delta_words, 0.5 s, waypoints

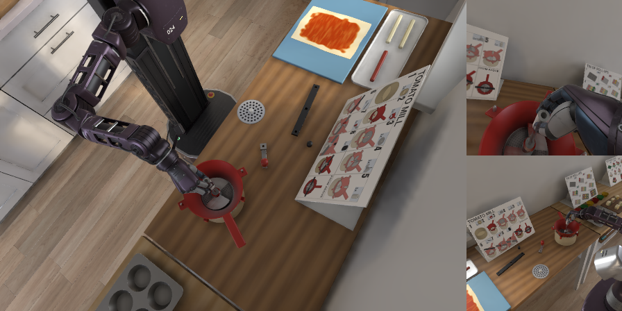R -175 704 212, 44 90 4, 45 -18 -88, 12, tips 12 26 104, 21 50 105, 5 53 105, -8 36 47, -18 35 43. Base. Camera 883, -13 92 38, 99 14 0

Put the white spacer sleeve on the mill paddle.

R right 2 down 10 near 4 tipaway 6 tipleft 4 close 12t501516495i498493497m500491496r500499500l501499500 B500500500
